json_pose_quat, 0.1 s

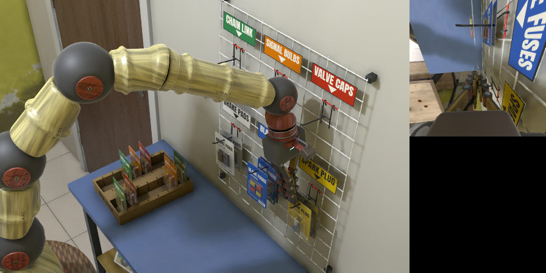R 670 -85 317, 13 -14 -98, 96 25 9, 2. Base. Camera 133 -851 1249, 29 71 -64, 92 -39 -1
{"arm": {"position": [0.670, -0.085, 0.317], "rotation": [0.096, 0.612, 0.785, -0.017], "gripper": 0.002}, "base": [0.000, 0.000, 0.000]}

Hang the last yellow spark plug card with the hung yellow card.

{"arm": {"position": [0.670, -0.085, 0.331], "rotation": [0.096, 0.612, 0.785, -0.016], "gripper": 0.015}}
